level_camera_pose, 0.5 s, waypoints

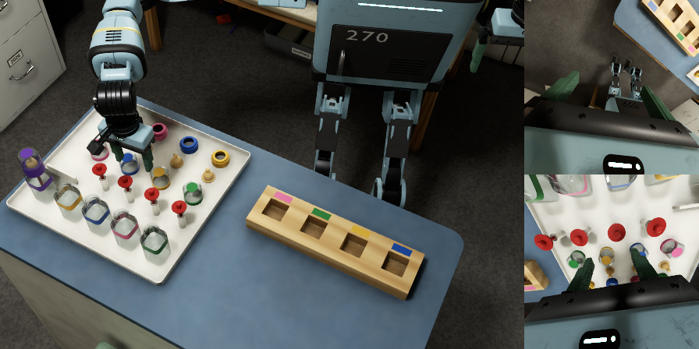R -288 1101 846, 0 100 1, -92 0 39, 66. L 477 822 862, 0 100 0, -99 0 12, 110. Base. Camera 2019, 0 81 59, 100 0 0
R428775461500600501408500539066 L619706466500600500401500512110 B500500500

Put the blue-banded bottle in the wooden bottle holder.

R410776442500600501412500547066
